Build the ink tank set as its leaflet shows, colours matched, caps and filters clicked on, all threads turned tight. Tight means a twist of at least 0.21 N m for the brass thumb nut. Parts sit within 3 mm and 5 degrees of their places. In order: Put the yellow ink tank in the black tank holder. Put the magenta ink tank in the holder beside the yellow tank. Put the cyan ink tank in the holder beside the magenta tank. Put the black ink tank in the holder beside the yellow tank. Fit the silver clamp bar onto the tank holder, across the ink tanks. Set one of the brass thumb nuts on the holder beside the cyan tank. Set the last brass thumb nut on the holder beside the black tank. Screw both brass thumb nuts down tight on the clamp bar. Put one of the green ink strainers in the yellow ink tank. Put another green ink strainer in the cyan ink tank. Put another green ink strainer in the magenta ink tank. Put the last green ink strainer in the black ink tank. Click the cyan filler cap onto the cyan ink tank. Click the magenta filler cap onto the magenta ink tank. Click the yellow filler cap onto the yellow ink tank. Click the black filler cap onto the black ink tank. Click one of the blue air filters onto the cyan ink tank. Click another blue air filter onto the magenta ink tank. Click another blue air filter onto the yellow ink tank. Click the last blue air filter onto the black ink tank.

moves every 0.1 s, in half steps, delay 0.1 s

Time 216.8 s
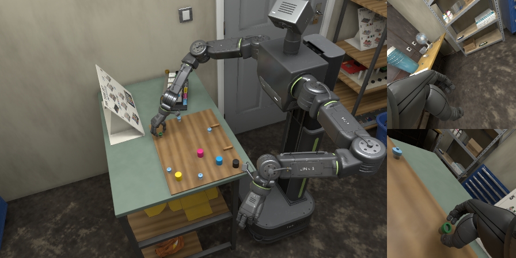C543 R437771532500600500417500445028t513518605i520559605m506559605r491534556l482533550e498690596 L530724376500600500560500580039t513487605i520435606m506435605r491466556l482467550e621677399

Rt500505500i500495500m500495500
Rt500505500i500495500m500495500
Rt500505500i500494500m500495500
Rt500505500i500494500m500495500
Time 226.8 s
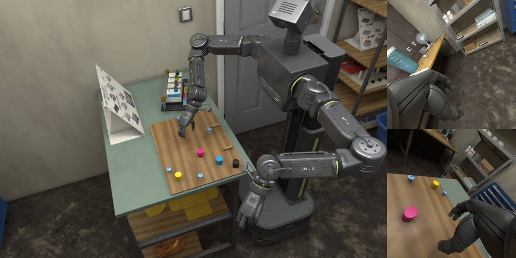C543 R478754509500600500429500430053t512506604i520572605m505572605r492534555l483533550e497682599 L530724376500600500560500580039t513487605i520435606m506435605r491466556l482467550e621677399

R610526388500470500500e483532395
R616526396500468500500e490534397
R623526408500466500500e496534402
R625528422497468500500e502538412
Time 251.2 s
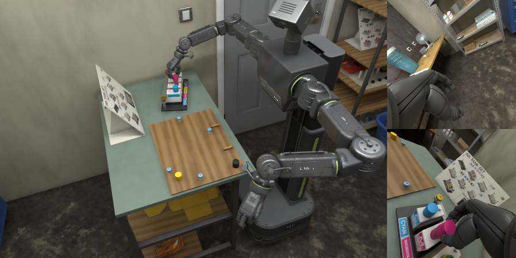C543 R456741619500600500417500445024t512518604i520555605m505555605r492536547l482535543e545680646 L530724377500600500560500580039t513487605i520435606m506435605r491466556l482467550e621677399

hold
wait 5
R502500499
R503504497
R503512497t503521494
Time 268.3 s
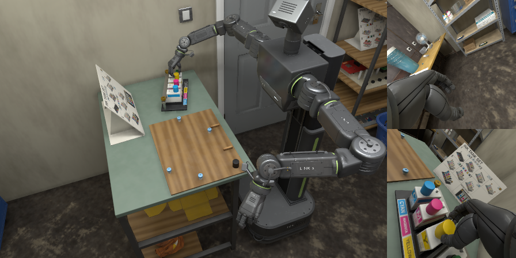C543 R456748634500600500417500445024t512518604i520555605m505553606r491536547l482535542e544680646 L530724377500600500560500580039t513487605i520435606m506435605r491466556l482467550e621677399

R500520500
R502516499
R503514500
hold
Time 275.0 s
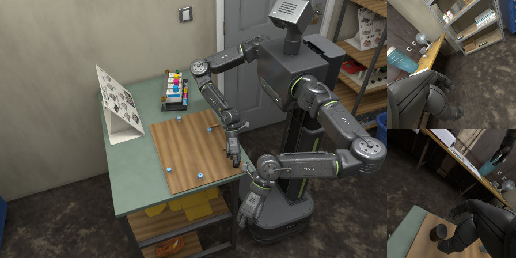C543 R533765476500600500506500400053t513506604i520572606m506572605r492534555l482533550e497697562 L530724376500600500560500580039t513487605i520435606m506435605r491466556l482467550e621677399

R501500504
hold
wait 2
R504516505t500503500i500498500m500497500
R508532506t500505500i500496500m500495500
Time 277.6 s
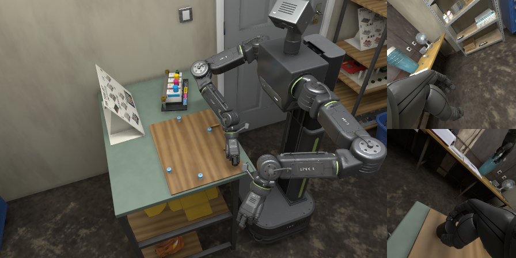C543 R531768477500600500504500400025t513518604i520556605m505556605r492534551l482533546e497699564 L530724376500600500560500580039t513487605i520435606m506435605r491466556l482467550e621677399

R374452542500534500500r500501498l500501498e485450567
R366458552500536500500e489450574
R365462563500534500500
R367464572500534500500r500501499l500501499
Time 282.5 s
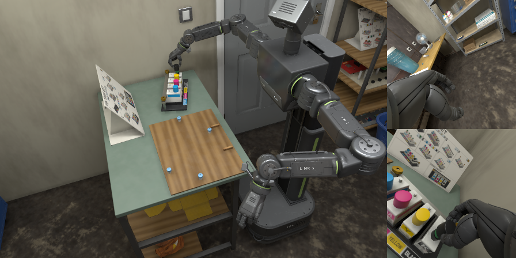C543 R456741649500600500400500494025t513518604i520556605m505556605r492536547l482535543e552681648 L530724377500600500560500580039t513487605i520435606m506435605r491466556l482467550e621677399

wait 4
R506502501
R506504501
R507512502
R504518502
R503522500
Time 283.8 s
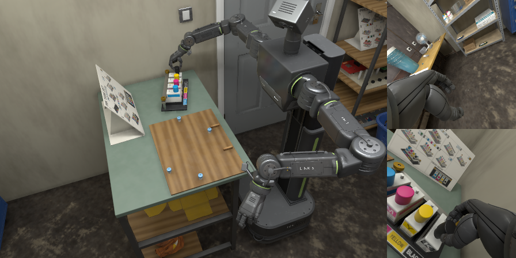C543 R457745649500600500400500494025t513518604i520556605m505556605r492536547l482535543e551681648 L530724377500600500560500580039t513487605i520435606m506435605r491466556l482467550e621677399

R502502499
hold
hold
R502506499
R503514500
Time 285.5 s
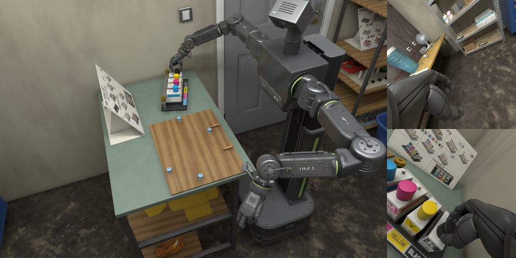C543 R457749649500600500400500494025t513519604i519556606m506556605r492536547l482535543e550681648 L530724376500600500560500580039t513487605i520435606m506435605r491466556l482467550e621677399

Rt502522494i499490497m500489496
hold
hold
Rt501522493
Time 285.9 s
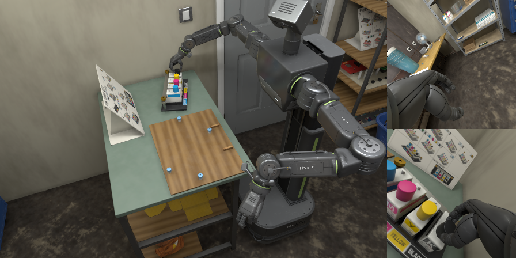C543 R457749649501600500400501494025t514519605i519556606m506556606r492536547l482535543e550682648 L530724377500600500560500580039t513487605i520435606m506435605r491466556l482467550e621677399

Rt501517496i499492498m499491497
R503492500t500506499i500497499m500497499
Rt500499500i500501500m500501500
Rt500499500i500501500m500501500
R502494499t500499500i499502500m500502500
R502488499t500498500i500502500m500502500
R502480496t500495499i500506499m500506499r500499501l500499501
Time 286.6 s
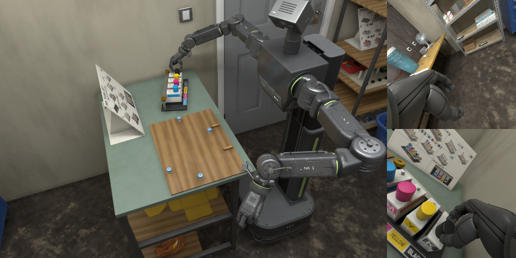C543 R457748649500600500400500494029t514517605i520558606m506559606r492536547l482535543e550682648 L530724377500600500560500580039t513487605i520435606m506435605r491466556l482467550e621677399

R506462482500496500500t499492499i500510499m500509499r500500503l500500502
R508448460500494500500t499495500i500508500m499507500r500499503l500499503
R514454423500488500500t499498500m499504500r500497504l501498504
R520470390500482500500t499501500r500498505l501498504
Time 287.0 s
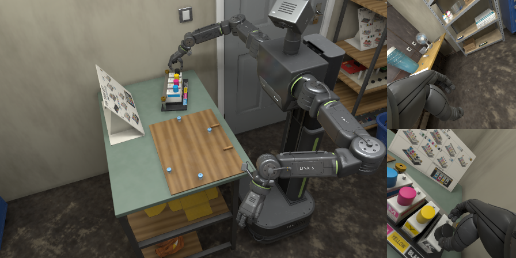C543 R457744647500600500400500493044t513510604i519567605m506567605r492536549l481535545e552682648 L530724377500600500560500580039t513487605i520435606m506435605r491466556l482467550e621677399

R524486366500478500500
R526494353500476500500t500501500r500501503
R524498347497476500500r500500502l500500501e486500496
R519500344497474500500l500500501e471498493
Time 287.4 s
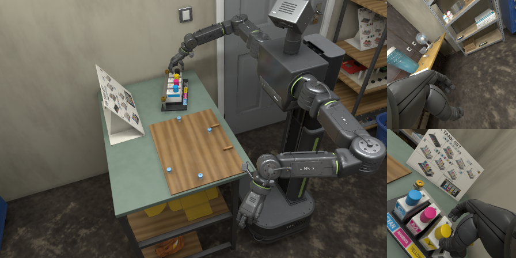C543 R460740629500600501401500483045t513511604i519568606m505568606r492534554l482533549e554681649 L530724377500600500560500580039t513487605i520435606m506435605r491466556l482467550e621677399

R507500346497474500500l500500501
R496502345499474498500
R484504347500474500500
R481506346500476500500
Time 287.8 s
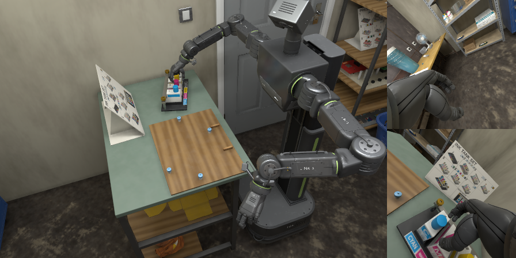C543 R461740606500600500405500470044t513511604i519568606m505568606r492533556l482533550e548680647 L530724377500600500560500580039t513487605i520435606m506435605r491466556l482467550e621677399

R484510347498476501500
R491512346497476500500
R499516345497476500500e399484441
R504520346498478501500e403486430
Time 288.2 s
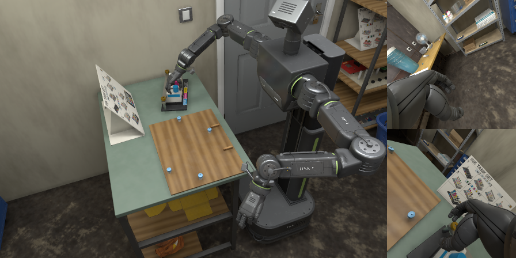C543 R458742582500600500409500458044t513511604i519568606m505568606r492533556l482533550e533678641 L530724376500600500560500580039t513487605i520435606m506435605r491466556l482467550e621677399

R511522348498478501500e406490427
R521524350498478501500e411494421
R529522351498478501500
R536520353500478500500
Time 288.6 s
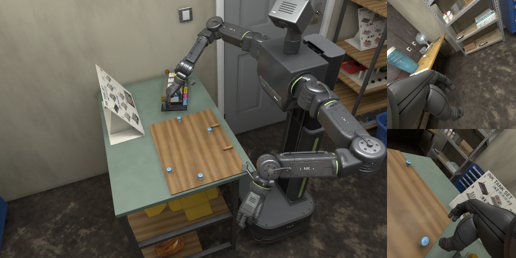C543 R459745559500600500415500448044t513511604i519568606m505568606r492533556l482533550e518676630 L530724376500600500560500580039t513487605i520435606m506435605r491466556l482467550e621677399

R543520355500478500500
R550522357500478500500
R560522359497478500500e439516402
R568524363497478500500
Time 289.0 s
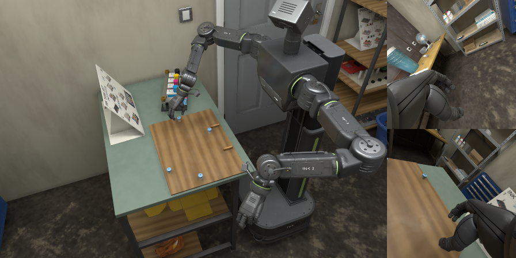C543 R464749536500600501421501438044t513511604i519568606m505568606r492533556l482533550e506677617 L530724376500600500560500580039t513487605i520435606m506435605r491466556l482467550e621677399

R573524366497476500500
R576524369498476501500
R572526367498476501500e462526386
R562524362498476501500
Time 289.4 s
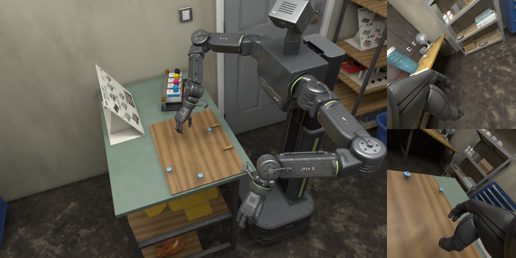C543 R475753515500600500429500429044t513511604i519568606m505568606r492533556l482533550e498681602 L530724376500600500560500580039t513487605i520435606m506435605r491466556l482467550e621677399

R551524358497476500500
R540524355497476500500
R535524354500476500500e493522360
R532524354498476501500e503522357
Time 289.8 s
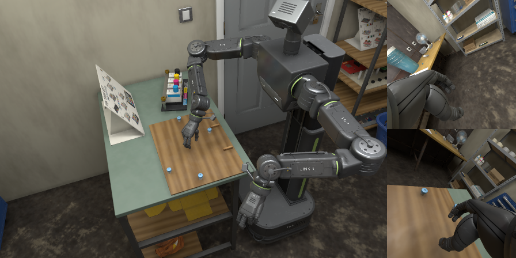C543 R483757493500600500439500421044t513511604i519568606m505568606r492533556l482533550e494685582 L530724376500600500560500580039t513487605i520435606m506435605r491466556l482467550e621677399

R529522356498476501500e513520359
R528522362498476501500e522522367
R522526386498480501500e526524387
R516530413498486501500e526528413
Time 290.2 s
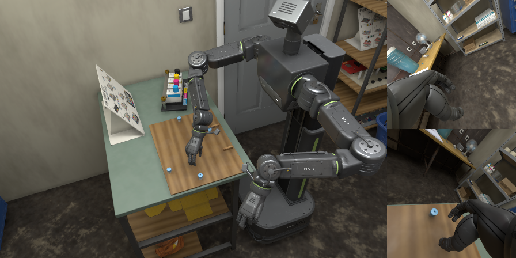C543 R487761471501600501450501414044t513511604i519568606m505568606r492533556l482533550e495688561 L530724376500600500560500580039t513487605i520435606m506435605r491466556l482467550e621677399

R509524448e519522445
Re511512470
hold
R500500500
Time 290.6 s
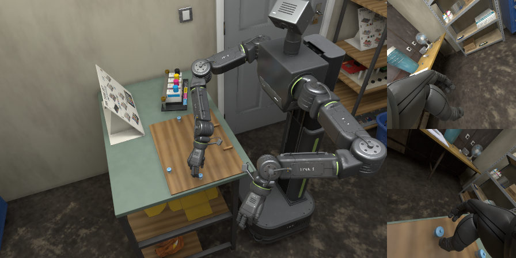C543 R490765459500600501455501411044t513511604i519568606m505568606r492533556l482533550e498691550 L530724376500600500560500580039t513487605i520435606m506435605r491466556l482467550e621677399

hold
hold
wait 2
R501498504
R501498507
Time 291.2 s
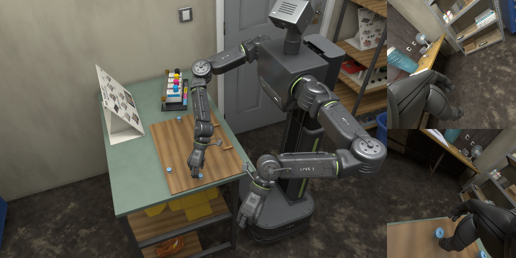C543 R489765459500600500455500411044t513511604i519568606m505568606r492533556l482533550e498691549 L530724376500600500560500580039t513487605i520435606m506435605r491466556l482467550e621677399

hold
hold
hold
hold
R505518506t500505500i500495500m500495500
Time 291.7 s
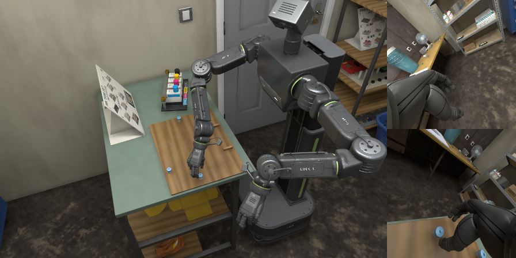C543 R489765459500600500455500411044t513511604i519568606m505568606r492533556l482533550e498691550 L530724376500600500560500580039t513487605i520435606m506435605r491466556l482467550e621677399

R509534508
R509546508t500505500i500495500m500495500
R507542505t500504500i500494500m500495500
R504528505t500504500i500494500m500494500
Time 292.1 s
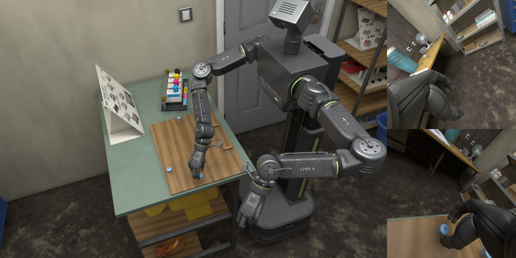C543 R490770460500600500455500411034t513516604i519563606m505562605r492533556l482533550e499693550 L530724376500600500560500580039t513487605i520435606m506435605r491466556l482467550e621677399

Rt500504500i500494500m500494500
Rt500504500i500494500m500494500
Rt500504500i500494500m500494500
Rt500504500i500494500m500494500
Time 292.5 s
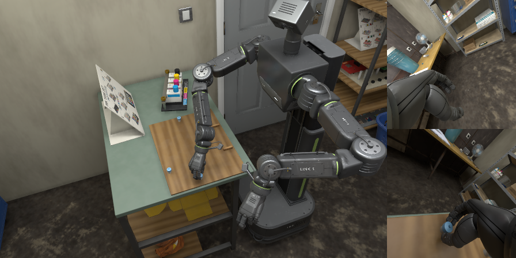C543 R490772460500600500455500411022t513520604i520555606m505555606r492533556l482533550e499696550 L530724376500600500560500580039t513487605i520435606m506435605r491466556l482467550e621677399

Rt500504500i500494500m500494500
Rt500499500i500498500
Rt500509498i500495498m500496498r500500499
Rt501519494i499492496m499493495r500500498l500500498
Rt502526490i498489495m499491494r500500497l501500498
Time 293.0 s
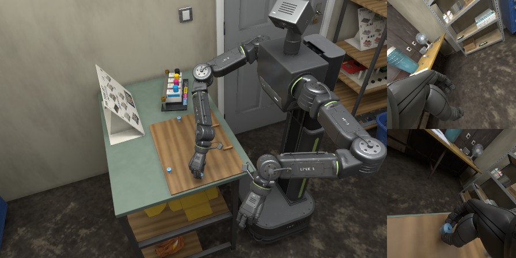C543 R490772460500600500455500411017t513521605i520551606m506550606r492533555l482533550e499696550 L530724376500600500560500580039t513487605i520435606m506435605r491466556l482467550e621677399

Rt503524491m499490495
Rt503523492i498488496r500500498l501500498
R501496504m500488495r500500498
R499480508r500500498l500500498
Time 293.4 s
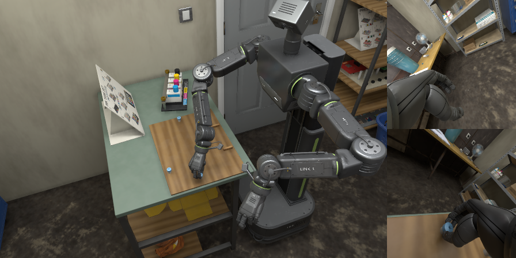C543 R490772460500600500455500411014t513524604i520551605m505551605r492533553l483533547e499696550 L530724376500600500560500580039t513487605i520435606m506435605r491466556l482467550e621677399

R496462517
R487450547r500500498l500500498
R477448582e472454578
R467452613e470452608
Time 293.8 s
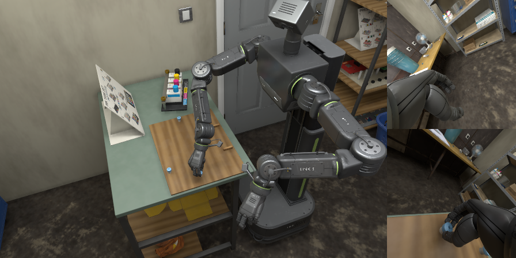C543 R490768462500600500455500411014t513524604i521550605m506550605r492533550l483533545e498693552 L530724376500600500560500580039t513487605i520435606m506435605r491466556l482467550e621677399

R461458634i497487495r499501498l500501499e476450627
R457464645e484450631
R458466650
R458466650
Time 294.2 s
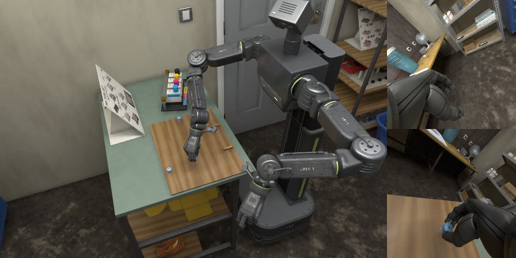C543 R484762480499600500455499411014t513524604i521550605m506550605r492534548l482534544e494687570 L530724376500600500560500580039t513487605i520435606m506435605r491466556l482467550e621677399

R458466650
R455466649t504523491r500501499l500501499e522450627
R452468649e530446618 Le498498501
R449468649
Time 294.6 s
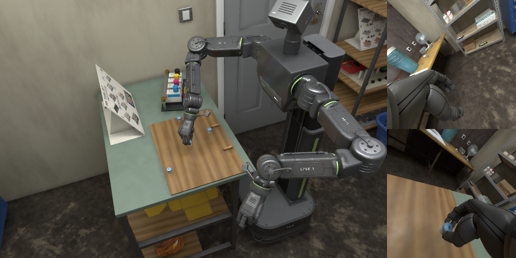C543 R477757503499600500455500411014t513524604i521550605m506550605r491534548l482534543e495680591 L530724376500600500560500580039t513487605i520435606m506435605r491466556l482467550e621677399

R445468647e545464611
R444466645e550480604
R444466645e557498603
R448468647e563510601
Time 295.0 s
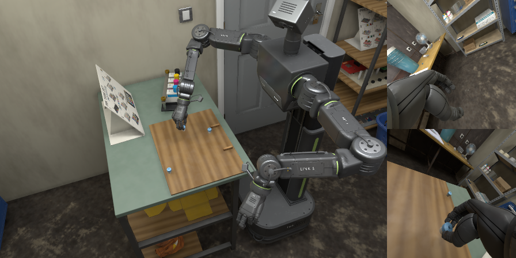C543 R469752525500600500455500411014t514524604i521550605m506550605r492535547l482535543e501673608 L530724376500600500560500580039t513487605i520435606m506435605r491466556l482467550e621677399

R452466649e566510591
R459466651
R465468652
R469468651
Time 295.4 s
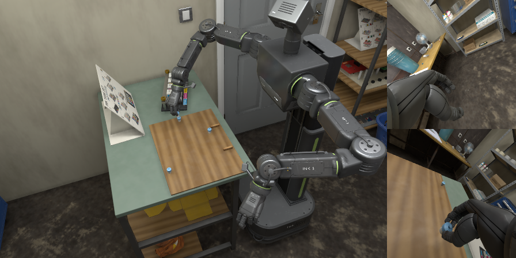C543 R461747547500600500455500411014t514524604i521550605m506550605r492535547l482535543e511675623 L530724376500600500560500580039t513487605i520435606m506435605r491466556l482467550e621677399

R470468652
R468466652
R464468650
R461468650
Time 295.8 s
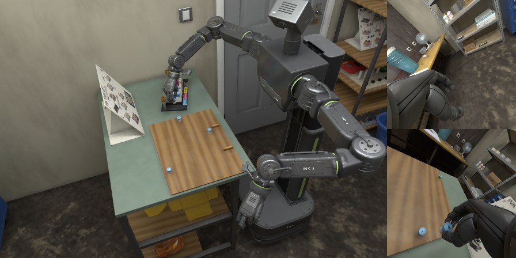C543 R456742570500600500455500411014t514524604i521550605m506550605r492535547l482535543e522676634 L530724376500600500560500580039t513487605i520435606m506435605r491466556l482467550e621677399

R458472647
R460486643e503500503
R463506630500500500500e492500496
R473534596
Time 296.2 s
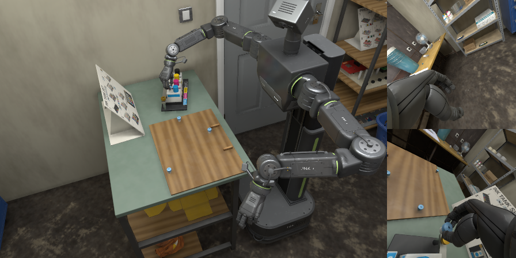C543 R449738593500600500455500411014t514524604i521550605m506550605r492535547l482535543e526677637 L530724376500600500560500580039t513487605i520435606m506435605r491466556l482467550e621677399

R485554557
R493548526
hold
hold
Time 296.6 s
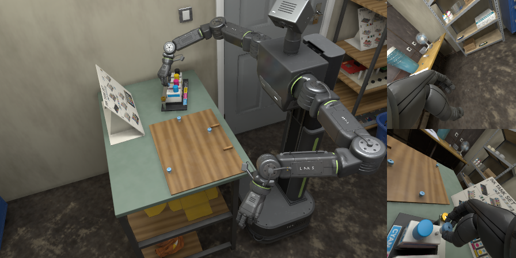C543 R446744604500600499455499411014t514524604i521550605m506550605r492535547l482535543e524678635 L530724377500600500560500580039t513487605i520435606m506435605r491466556l482467550e621677399

hold
Rt503523492i496486495m499489495r500501500
hold
R502500499
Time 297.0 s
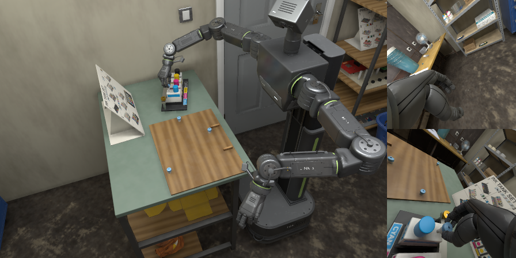C543 R446745605500600500455500411014t514524604i521550606m505550605r492535547l482535543e523679635 L530724377500600500560500580039t513487605i520435606m506435605r491466556l482467550e621677399

hold
hold
hold
hold
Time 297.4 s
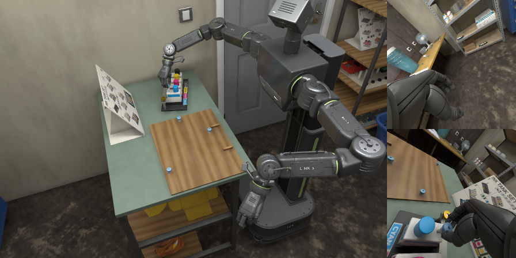C543 R446746605500600500455500411014t515523604i519551606m505549605r492536547l482535543e523679635 L530724377500600500560500580039t513487605i520435606m506435605r491466556l482467550e621677399

hold
Rt501523491i498486494m500490495
R503498500
R506500498
R507504496
R507508496
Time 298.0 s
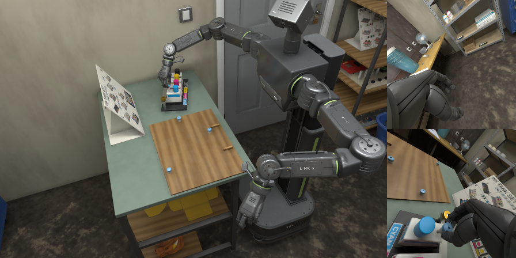C543 R446746605500600500455500411014t514523604i519550606m506550605r492536547l482535543e524679635 L530724377500600500560500580039t513487605i520435606m506435605r491466556l482467550e621677399

R504512499
R503512500
R502510499
hold
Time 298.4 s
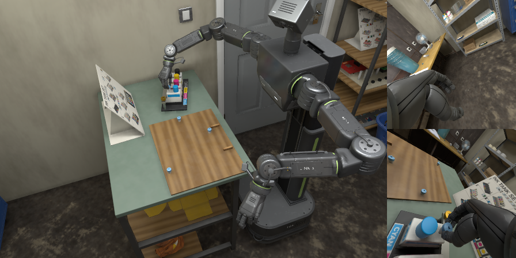C543 R446747604500600500455500411014t514523604i519550605m506550605r492536547l482535543e524679635 L530724377500600500560500580039t513487605i520435606m506435605r491466556l482467550e621677399

Rt500523492m499491496
R503500500
hold
hold
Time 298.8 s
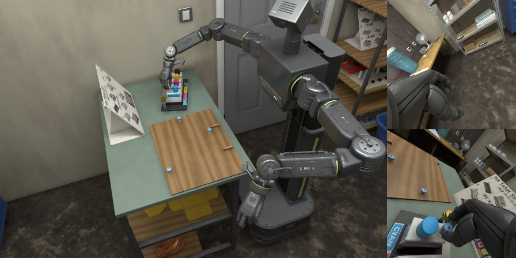C543 R446748604500600500455500411014t513523604i519550605m505550605r492536547l482535543e523680635 L530724377500600500560500580039t513487605i520435606m506435605r491466556l482467550e621677399

hold
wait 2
R502498499
hold
hold
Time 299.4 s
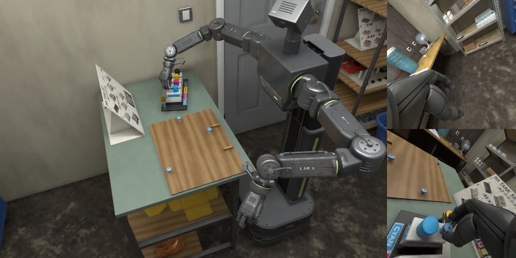C543 R446748604500600500455500411014t512523604i519550605m505550605r492536547l482535543e523680635 L530724377500600500560500580039t513487605i520435606m506435605r491466556l482467550e621677399

R502506499
R503512500
R503518500
R503518500
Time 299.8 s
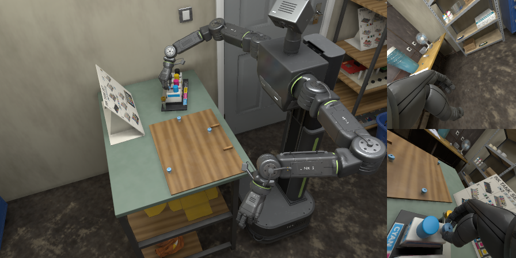C543 R446749604500600500455500411014t512523604i519550605m505550605r492536547l482535543e523680635 L530724377500600500560500580039t513487605i520435606m506435605r491466556l482467550e621677399

R502518499
R502520499
hold
Ri498488496m500491496
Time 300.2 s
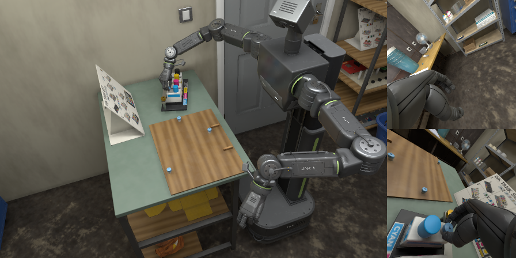C543 R447750604500600500455499411014t512523604i519549605m505549605r492536547l482535543e523680634 L531724376500600500560500580039t513487605i520435606m506435605r491466556l482467550e621676399

R501510502t503524491i499489496m500490495
R501500502
R501492502
R503486500
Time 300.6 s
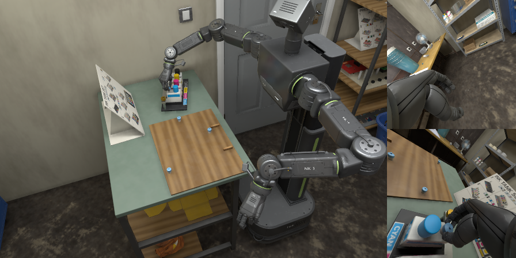C543 R446750604500600500455500411014t512523604i520549605m505549604r492536547l482535543e523680634 L530724376500600500560500580039t513487605i520435606m506435605r491466556l482467550e621677399

R504486499
hold
hold
hold
